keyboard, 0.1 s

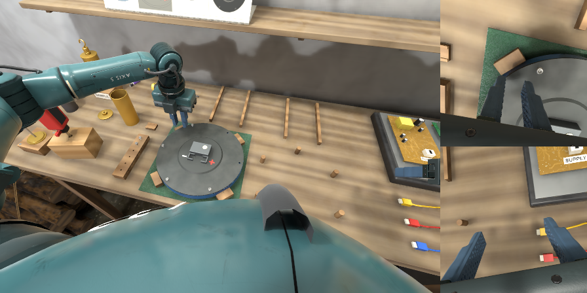R 446 383 209, 7 87 49, 99 0 -15, 76. L -127 452 437, -1 100 0, 97 1 -25, 22. Base. Head 14 53. Camera 515, 0 80 60, 100 0 0

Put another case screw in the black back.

L> a20 s8
